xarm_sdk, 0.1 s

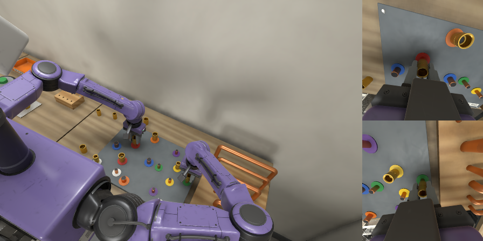R 408 -333 918, 0 0 -100, 0 -100 0, 21. L 472 -14 918, 0 0 -100, 0 -100 0, 28. Base. Camera -39 -369 1741, 66 18 -73, 40 -91 14
right.set_servo_cartesian([408.4, -333.0, 917.5, -179.8, 0.1, 0.1])
right.set_gripper_position(193)
left.set_servo_cartesian([472.4, -14.4, 918.2, -179.7, -0.1, -0.1])
left.set_gripper_position(256)
base.move(0.0, 0.0, 0.0)

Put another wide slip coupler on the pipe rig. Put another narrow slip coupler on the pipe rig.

right.set_servo_cartesian([408.5, -333.1, 902.4, -179.9, 0.0, 0.1])
right.set_gripper_position(2)
left.set_servo_cartesian([472.5, -14.6, 903.1, -179.7, -0.1, -0.1])
left.set_gripper_position(1)
